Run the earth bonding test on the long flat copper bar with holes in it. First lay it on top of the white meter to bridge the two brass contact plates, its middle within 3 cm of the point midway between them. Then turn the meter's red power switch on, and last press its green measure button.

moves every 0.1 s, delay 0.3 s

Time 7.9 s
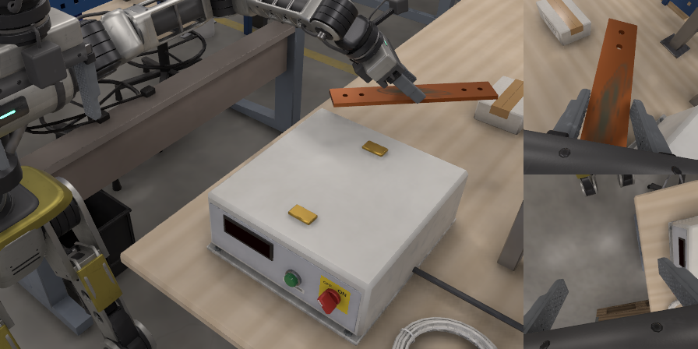C540 R439594378500600500564500577110e377560348 L569636470574567507509500400050e481610522

L470498462501482500500e517478456
L470498463500482499500e515481452
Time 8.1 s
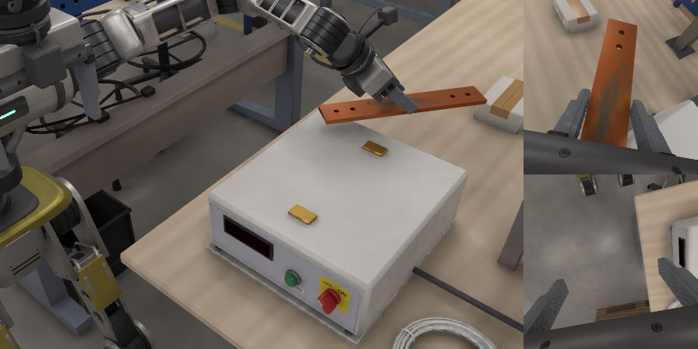C540 R439594378500600500564500577110e377559348 L563636462572567517524499403050e485606516

L470498463500482500500e511481450
L470497463500482500500e508483447
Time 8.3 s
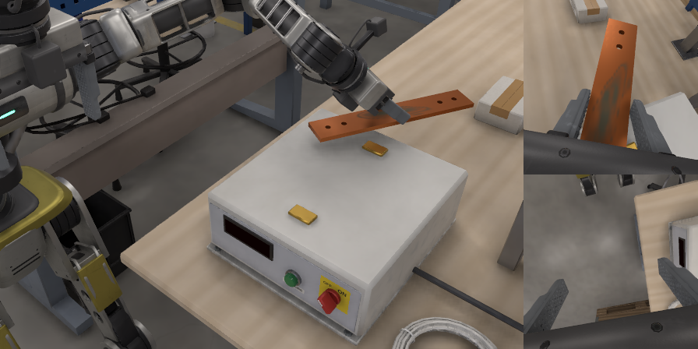C540 R439594378500600500564500577110e377559348 L557636454569567527537500407050e488600507

L469497463501481499500e505488446
L470499464501483499500e501492447
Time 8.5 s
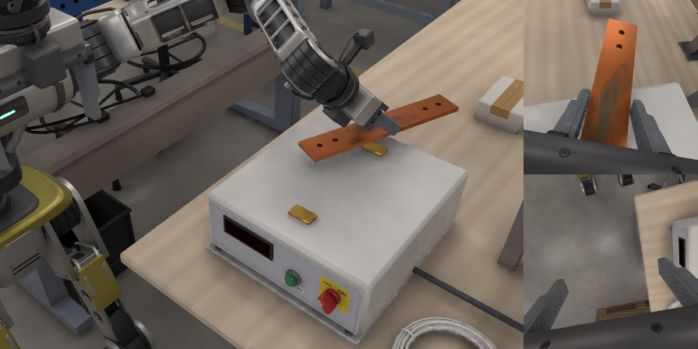C540 R439594378500600500564500577110e377559348 L550636446564567537550500413050e492596497

L473501467500486499500e497491453
L479503474500490499500e495493463
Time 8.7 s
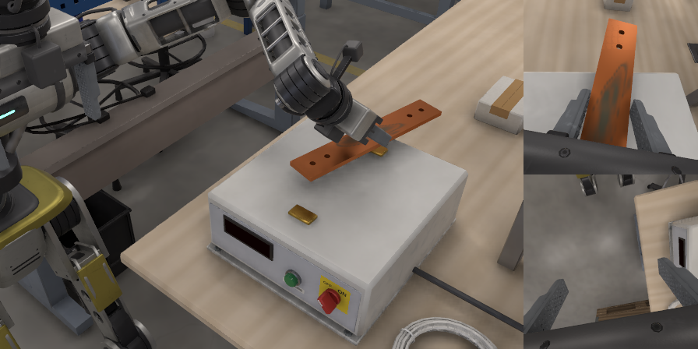C540 R439594378500600500564500577110e377559348 L544636438558568546562500421050e494593486

L486503484500494500500e496495476
L492502491e497497488
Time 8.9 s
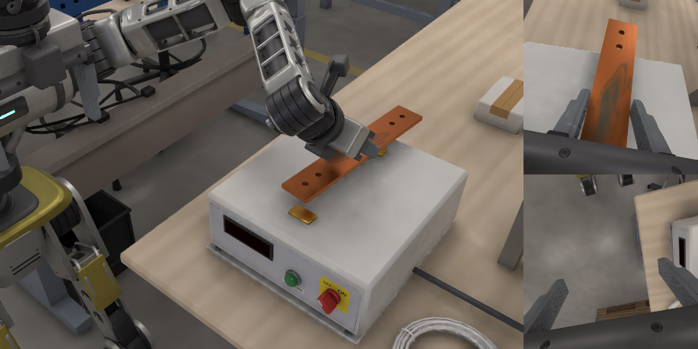C540 R439594378500600500564500577110e377559348 L538637430552567553571500430050e494591474

L497499497e499498495
L499498499501500499500e499499498
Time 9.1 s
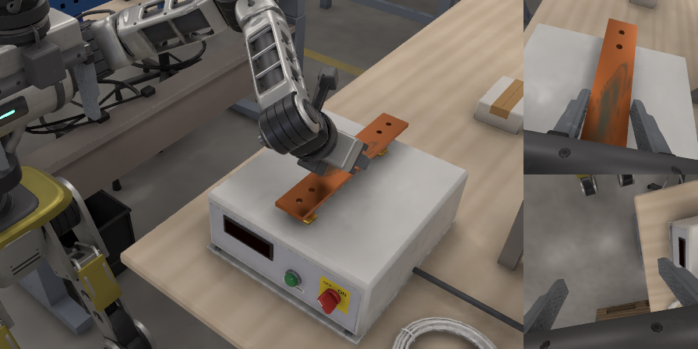C540 R439594378500600500564500577110e377559348 L533638425548567556576500435050e493589465

L499497500e499499499
Le499499499
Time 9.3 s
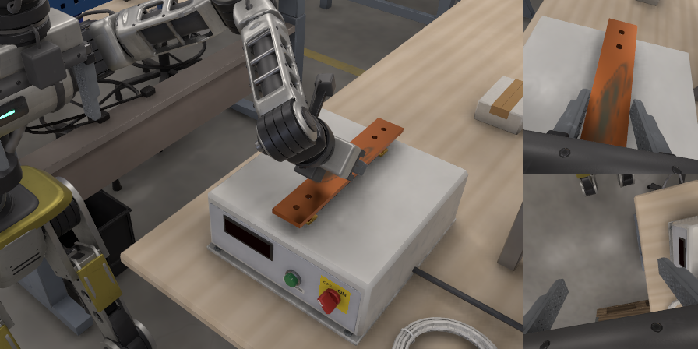C540 R439594378500600500564500577110e377559348 L533639424547568557577500436050e492589463

hold
hold
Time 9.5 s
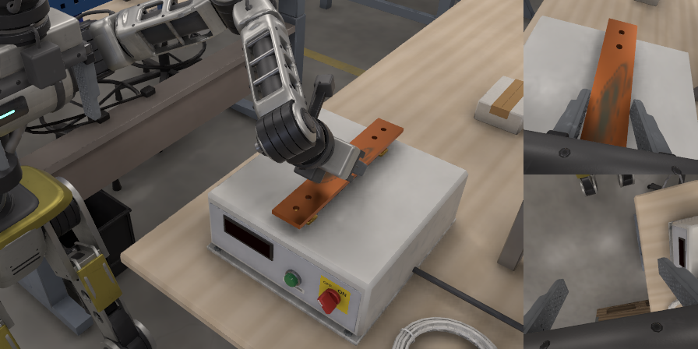C540 R439594378500600500564500577110e377559348 L532639424547567557577500436050e492589462

L499499500
L499502500
L499505500
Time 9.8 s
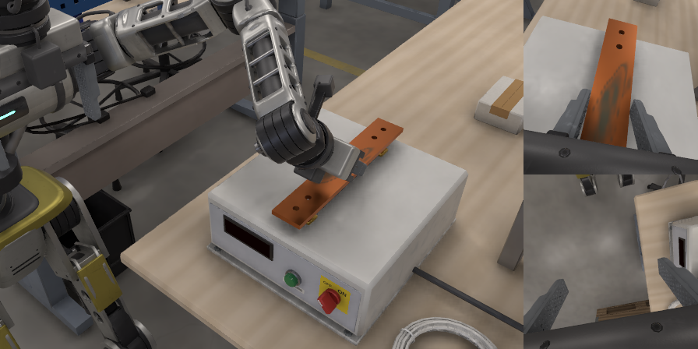C540 R439594378500600500564500577110e377560348 L532639424547567557577500436050e492589462

L499507499
L499506499
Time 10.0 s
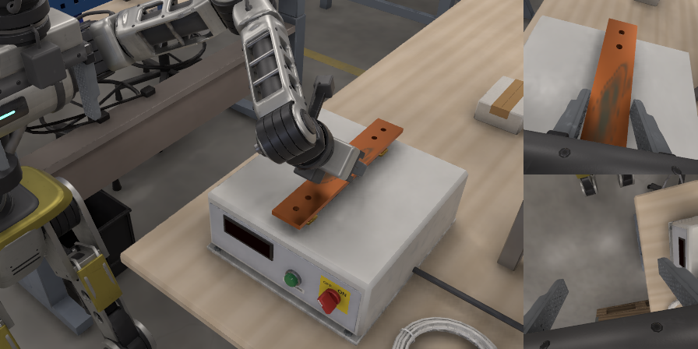C540 R439594378500600500564500577110e377560348 L532640424547567557577500436050e492589462

L499503499
L499500500
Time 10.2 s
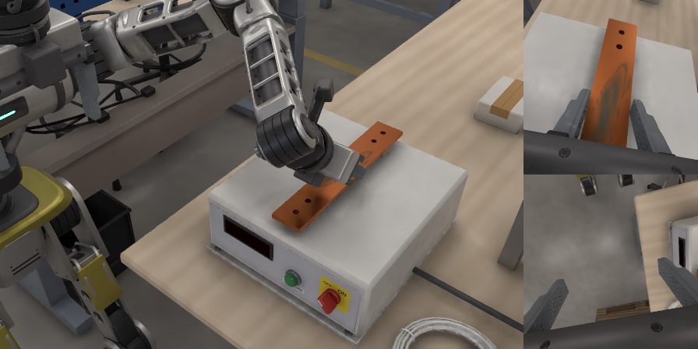C540 R439594378500600500564500577110e377560348 L532642424547567557577500436050e492590462

hold
hold
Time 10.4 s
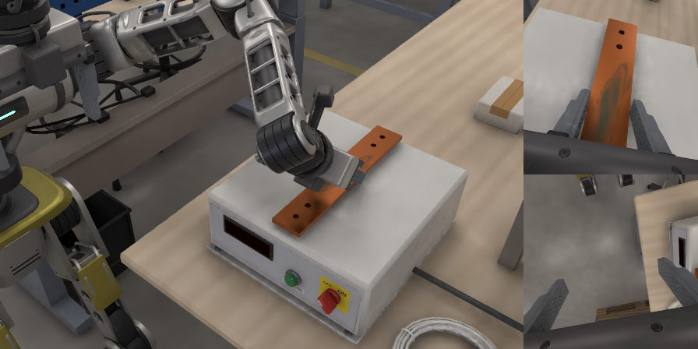C540 R439594378500600500564500577110e377560348 L533643424547567557577500436050e493591462

L499501501500500500530
hold
hold
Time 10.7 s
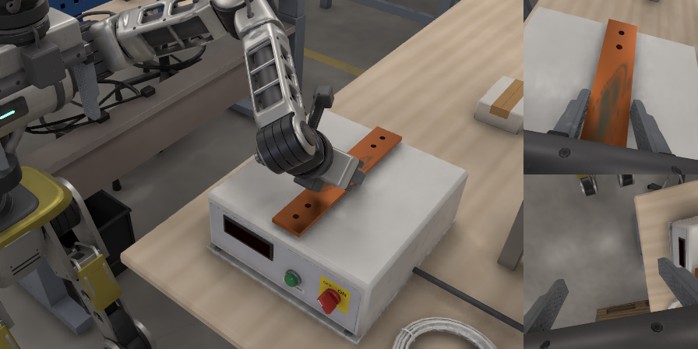C540 R439594378500600500564500577110e377560348 L533643424548567557577500436050e493591462

hold
L500497500
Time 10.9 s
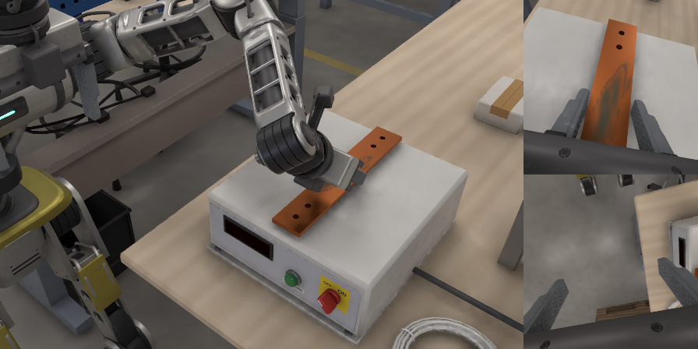C540 R439594378500600500564500577110e377560348 L532643424547567557577500436067e493591462

L500490500
L500478502
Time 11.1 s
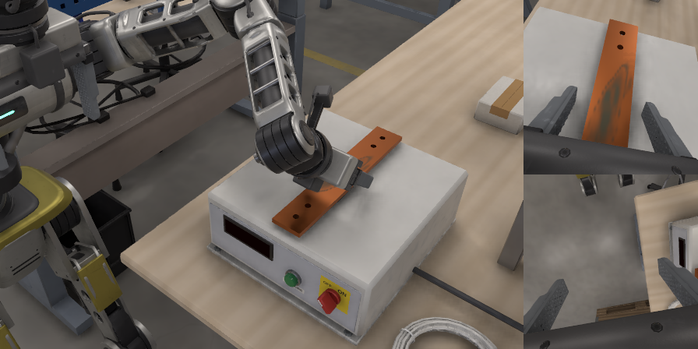C540 R439594378500600500564500577110e377560348 L532643424548567557577500436080e493591462

L500465505e493481506
L501457509e489473508
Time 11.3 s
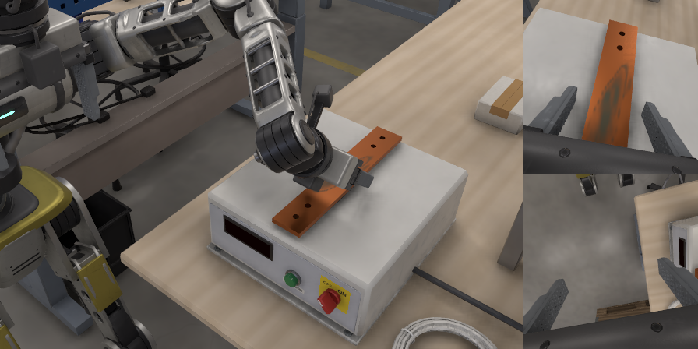C540 R439594378500600500564500577110e377560348 L532643424548567557577500436080e493591462

L501455513e488474511
L501462513
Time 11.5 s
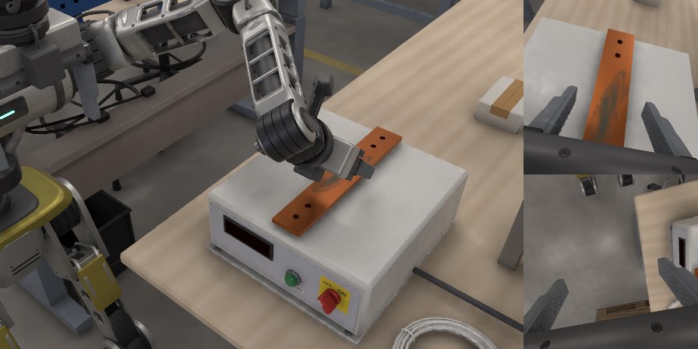C540 R439594378500600500564500577110e377560348 L532637425548567557577500436080e492589463

L501474510
L501485505
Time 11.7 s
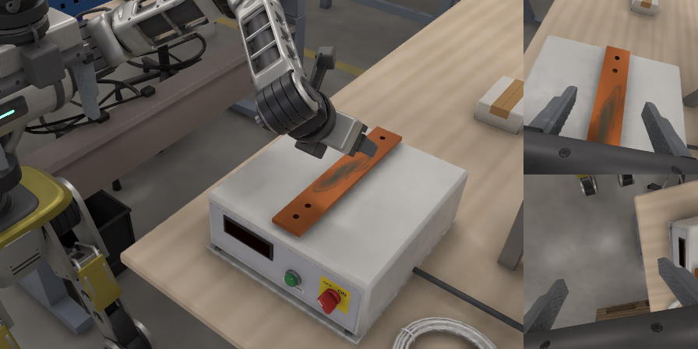C540 R439594378500600500564500577110e377559348 L533630426548567557577500436080e490583465

L501494502
hold
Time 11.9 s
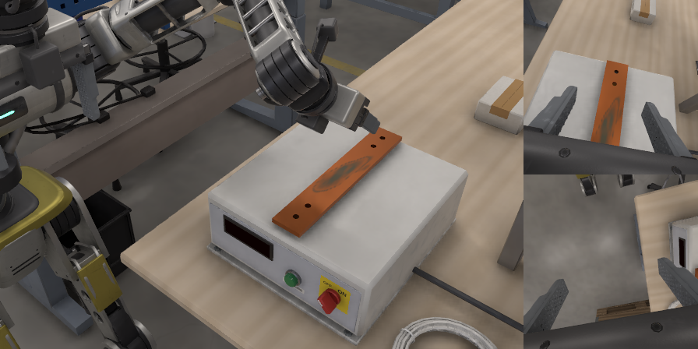C540 R439594378500600500564500577110e377560348 L533620430548567557577500436080e488579467

hold
hold
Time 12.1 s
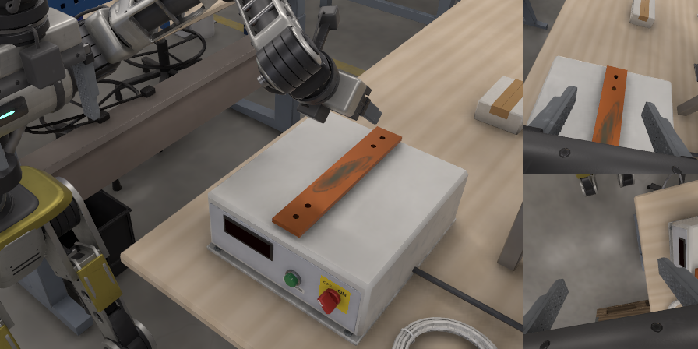C540 R439594378500600500564500577110e377560348 L533617430547567557577500436080e487578469

hold
R504504499502501499460
R510509498505503498460
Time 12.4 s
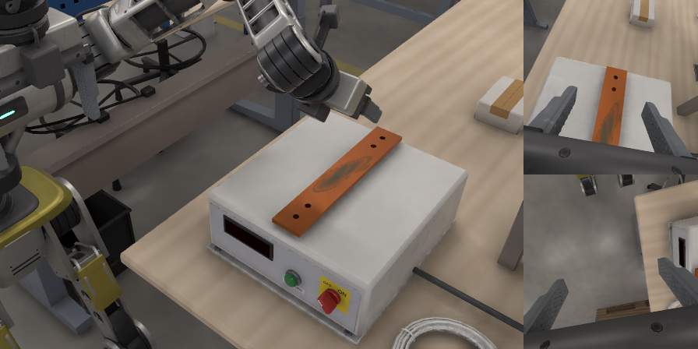C540 R439594378500600500564500577110e377560348 L533617430547567557577500436080e487578469

R519516496510505496460
R527523494514507494462
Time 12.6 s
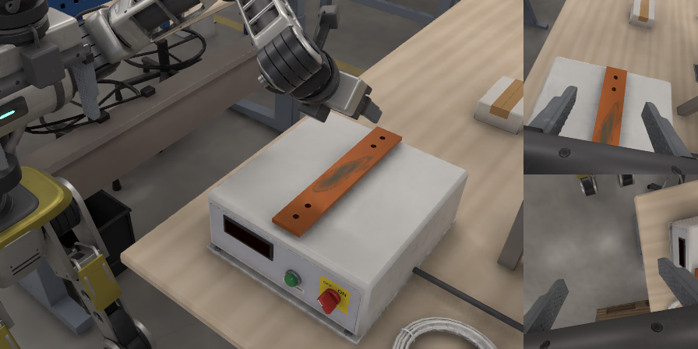C540 R439594378500600500564499577105e377560348 L533617430548567557577500436080e487578469

R535530492517509493500e507522479
R540533492520511492500
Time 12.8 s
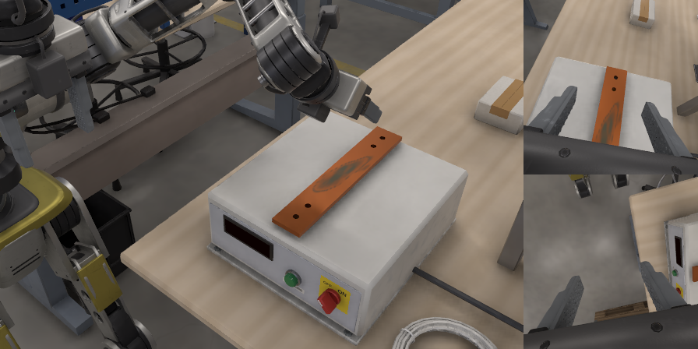C540 R442596378502600505566495575070e377561346 L533617430548567557577500436080e487578469

R542534491521512491500
R542534491521511491500
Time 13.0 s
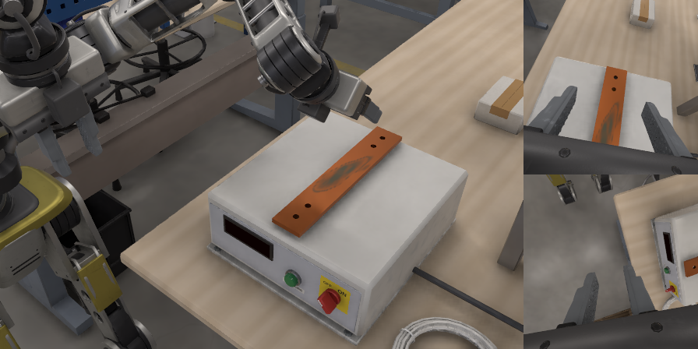C540 R448602376508598517570483570032e379565342 L533617430548567557577500436080e487578469

R542533490521511491500
R542533490521512491500e509537483
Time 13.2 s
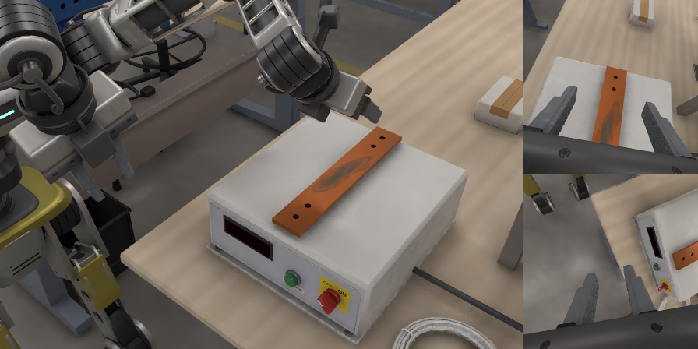C540 R457609375515594530574469560032e381570338 L533617430548567557577500436080e487578469

R543532490521512491500
R543532490521511490500e513550487
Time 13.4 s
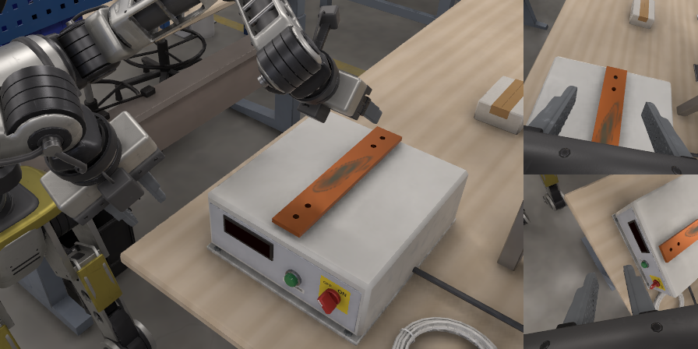C540 R466617373524587543576455548032e383578333 L533617430548567557577500436080e487578469

R543532489521511490500e514556490
R542532488521512491500e515558496
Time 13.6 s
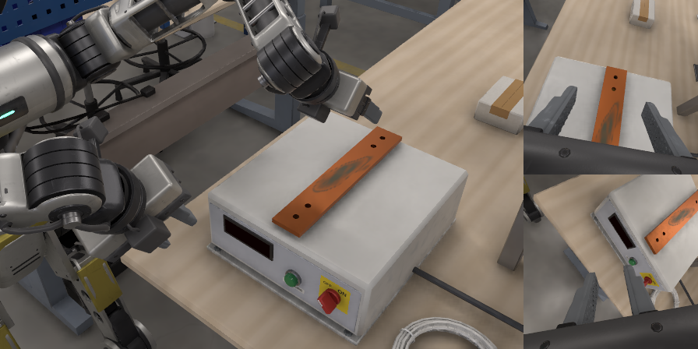C540 R475624370534578553576444533032e385586329 L533617430548567557577500436080e487578469

R542531489521512491500e517558503
R542531489521511491500e518562512
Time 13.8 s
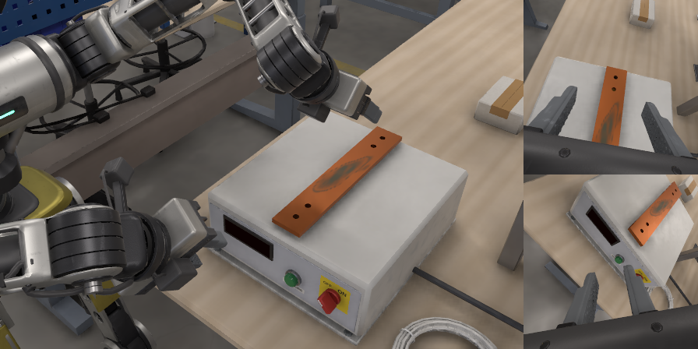C540 R485631368544566561574435517032e388597326 L533617430548567557577500436080e487578469

R540531490521511490500e518562519
R535533492521512491500e516558524
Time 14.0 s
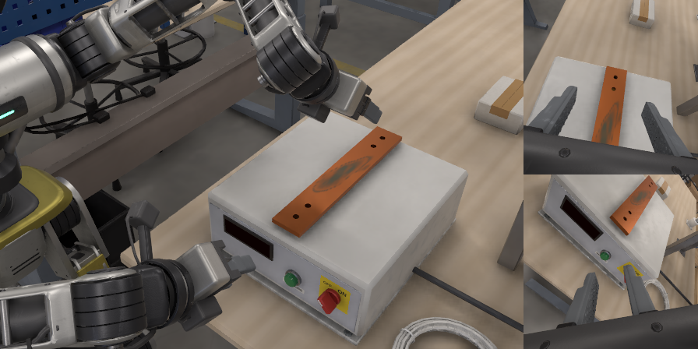C540 R494638365553553566571429500032e392609325 L533617430548567557577500436080e487578469

R527531497519511492500e512552526
R520527501516509493500e508541525
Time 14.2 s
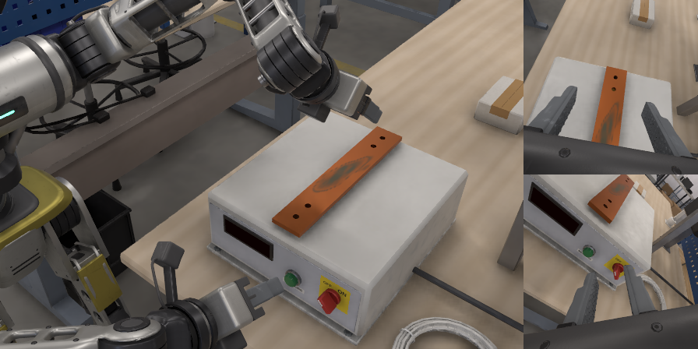C540 R500643364559542569567426488032e396622327 L533617430548567557577500436080e487578469

R512520503511507495500e504528519
R506513503507504497500e501518513
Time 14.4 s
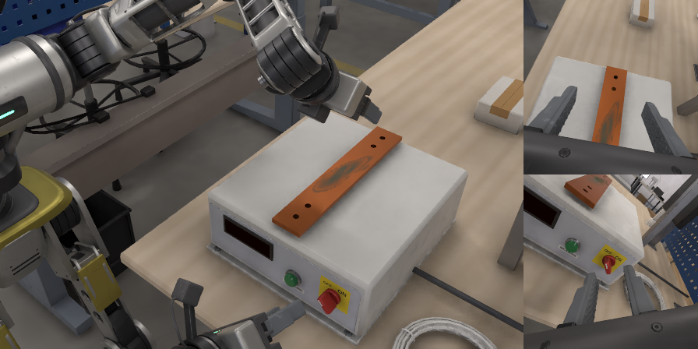C540 R509652361569524568558426467032e399634332 L533617430548567557577500436080e487578469

hold
R500502501
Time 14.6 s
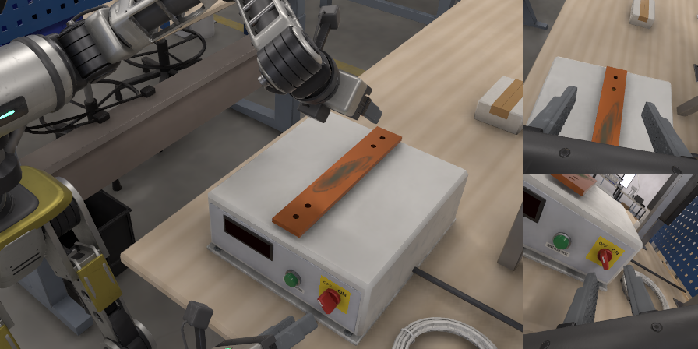C540 R513658362574513566553428455032e401644338 L533617430548567557577500436080e487578469

hold
hold
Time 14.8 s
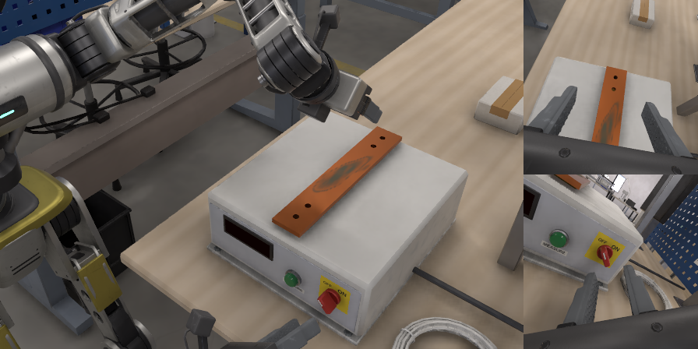C540 R514660362576509564550429451032e402648341 L533617430548567557577500436080e487578469

R505500506
R511500512
R517500520
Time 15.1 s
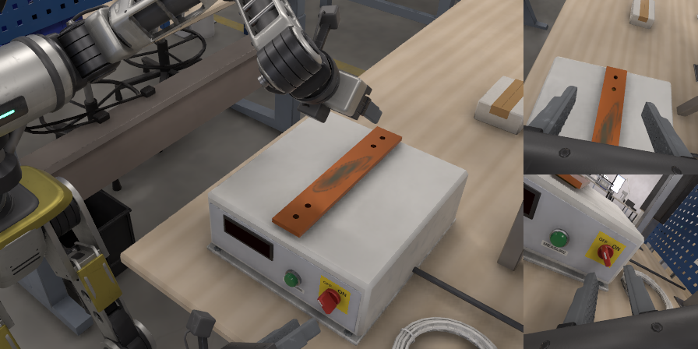C540 R514660362576509565550429451032e402648341 L533617430548567557577500436080e487578469

R519501524500501500500
R515501519
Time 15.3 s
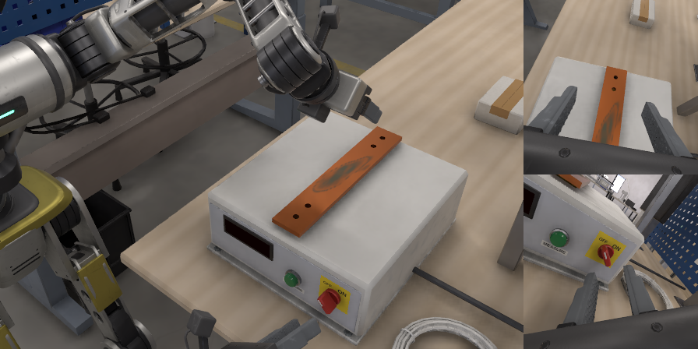C540 R515660363576509564550429451032e403648342 L533617430548567557577500436080e487578469

R509500511
R504500504
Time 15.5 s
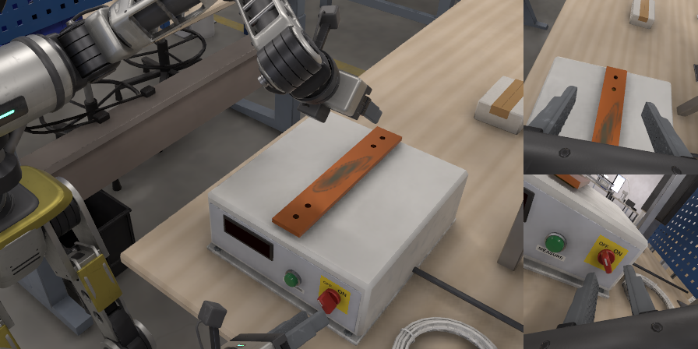C540 R518660367576509565550429451032e406647346 L533617430548567557577500436080e487578469

hold
hold
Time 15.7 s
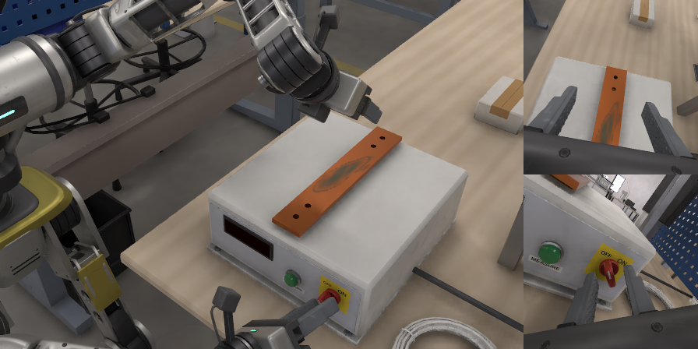C540 R522660372576509564550429451032e409647349 L533617430548567557577500436080e487578468

hold
hold
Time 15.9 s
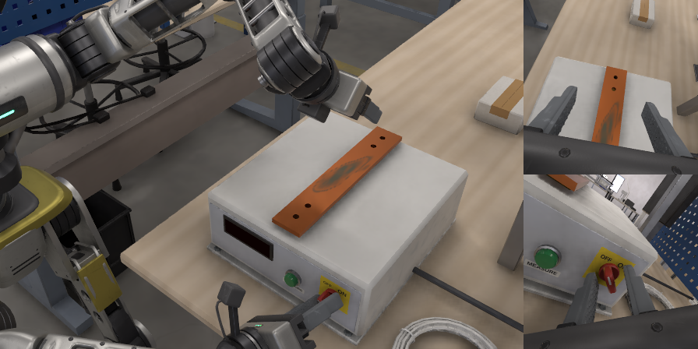C540 R523660373576509564550429451032e410646351 L533617430548567557577500436080e487578469

R500500500500500500468
hold
hold
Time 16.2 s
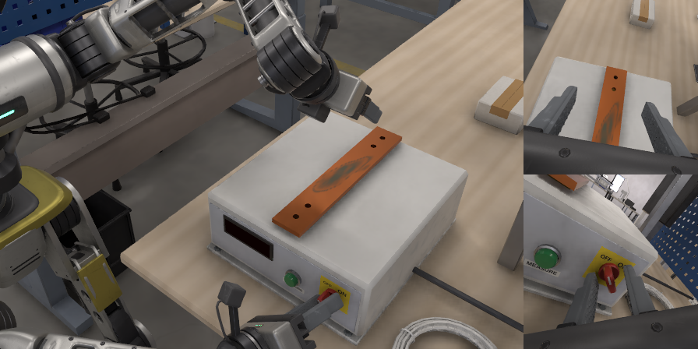C540 R523660373576509564550429451032e410646351 L533617430548567557577500436080e487578469

hold
R501499499502501500500
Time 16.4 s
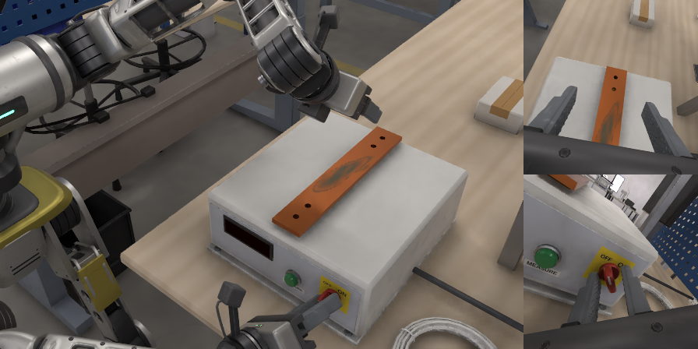C540 R523660373576509564550429451027e410646351 L533617430548567557577500436080e487578469

R501499499510502507500
R501499499520503515500
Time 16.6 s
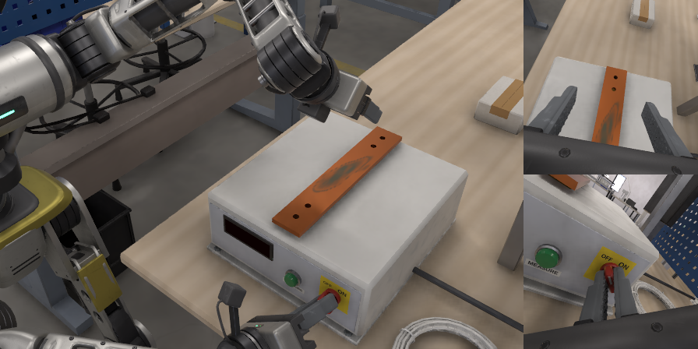C540 R523660373576510564551429451010e410646351 L533617430548567557577500436080e487578469

R501499499530505522500
R501499499537507528500
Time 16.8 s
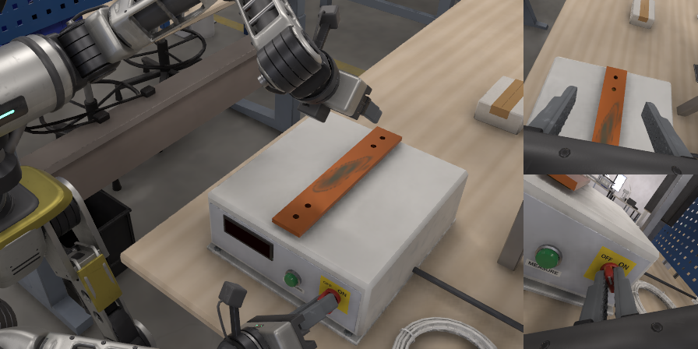C540 R523660373576510565551429451010e411646351 L533617430548567557577500436080e487578469

R501499499540507530500
R500499500539507531500
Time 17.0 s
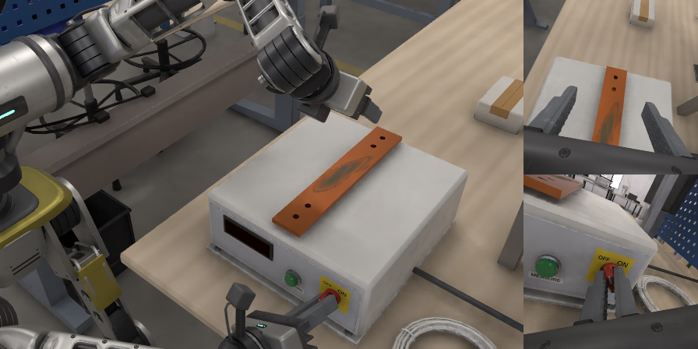C540 R523660373575511565561448440010e411645351 L533617430548567557577500436080e487578469

R500499500539507531500e496508500
R500499499538507531500
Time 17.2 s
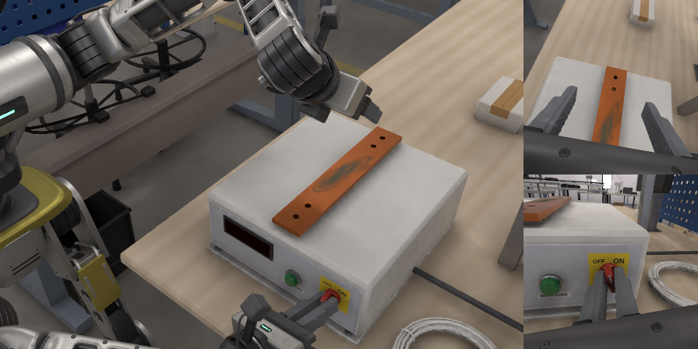C540 R523660373575511565566481427011e411644351 L533617430547567557577500436080e487578469

R500499499535507528500
R499499499529506523500
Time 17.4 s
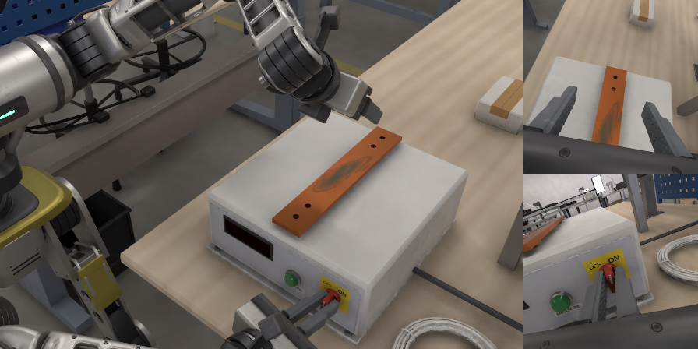C540 R523660373575511566564517425012e411644351 L533617430547567557577500436080e487578469

R499499499517505514500
R499499500506503505500
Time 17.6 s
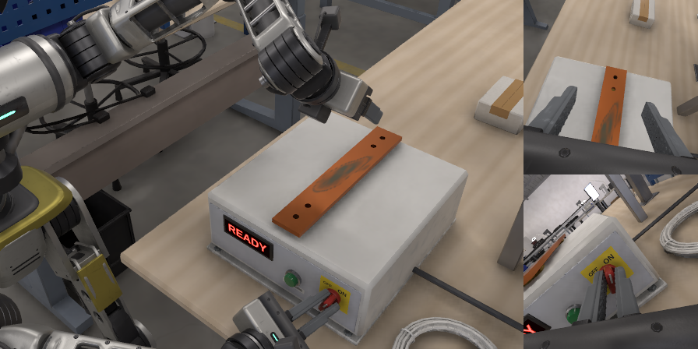C540 R523660373575510566553551432012e412645352 L533617430547567557577500436080e487578469

hold
hold
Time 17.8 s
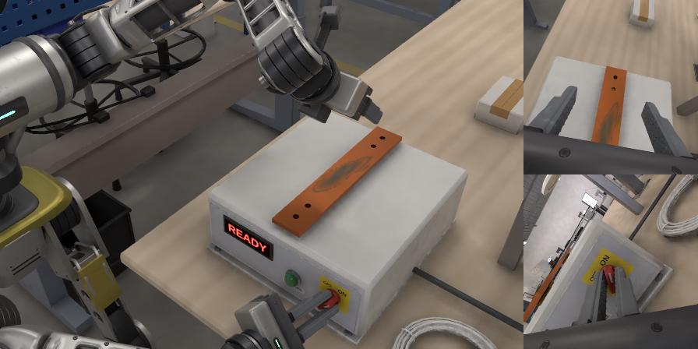C540 R523660373575508565542570443012e412645352 L533617430547567557577500436080e487578469

R499499500501502502510
hold
R500501499
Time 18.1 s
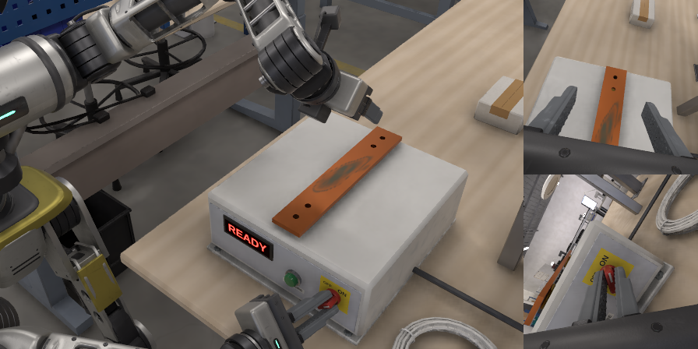C540 R523660373576508565541571443012e411646351 L533617430547567557577500436080e487578469

hold
R499501499499499499500
